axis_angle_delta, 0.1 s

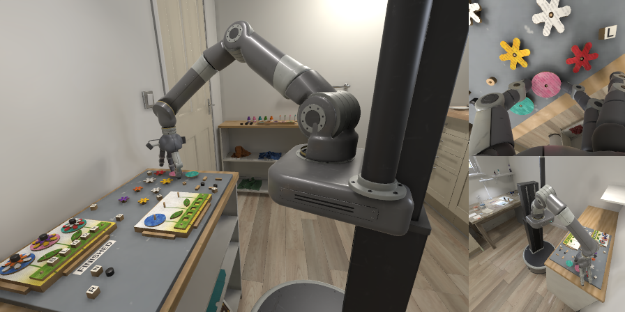R 683 -9 38, 0 0 -100, 91 -42 0, 55, tips 0 -42 175, 30 118 163, 0 37 177, -30 117 163. Base. Camera -38 593 401, 52 -79 -32, -84 -54 -5

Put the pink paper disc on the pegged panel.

position: 0.0 0.0 -0.1; gripper: 4.0; thumb: 0.0 0.2 0.0; index: 0.0 -0.4 0.3; middle: 0.0 -0.3 0.0; ring: 0.0 -0.6 0.4
base: 0.0 0.0 0.0
